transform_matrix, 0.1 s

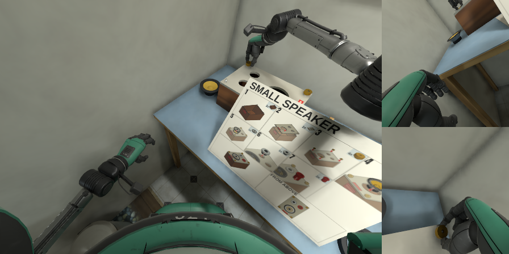R 737 -278 149, 0 -1 -100, 100 8 0, 7, tips 5 30 123, 18 60 126, 6 44 69, -10 41 62, -22 41 56. L 369 166 -6, 39 -15 -91, -84 35 -41, 46, tips 15 -17 124, 21 -77 125, 4 -77 125, -13 -77 121, -27 -79 109. Base. Head 0 50. Camera 123 -11 527, 56 1 -83, 0 -100 -1
right matrix: -0.082 0.997 -0.002 0.737 0.997 0.082 -0.008 -0.278 -0.008 -0.003 -1.000 0.149; gripper: 0.007; thumb: 0.005 0.030 0.123; index: 0.018 0.060 0.126; middle: 0.006 0.044 0.069; ring: -0.010 0.041 0.062; little: -0.022 0.041 0.056
left matrix: -0.377 -0.842 0.385 0.369 -0.926 0.347 -0.147 0.166 -0.010 -0.412 -0.911 -0.006; gripper: 0.046; thumb: 0.015 -0.017 0.124; index: 0.021 -0.077 0.125; middle: 0.004 -0.077 0.125; ring: -0.013 -0.077 0.121; little: -0.027 -0.079 0.109
base: 0.000 0.000 0.000
head: -0.002 0.872

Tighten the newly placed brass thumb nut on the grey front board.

right matrix: -0.079 0.997 -0.004 0.736 0.997 0.079 -0.009 -0.276 -0.009 -0.004 -1.000 0.150; gripper: 0.000; thumb: 0.016 0.034 0.122; index: 0.016 0.055 0.124
left index: 0.021 -0.078 0.126; middle: 0.004 -0.078 0.125; little: -0.028 -0.079 0.109
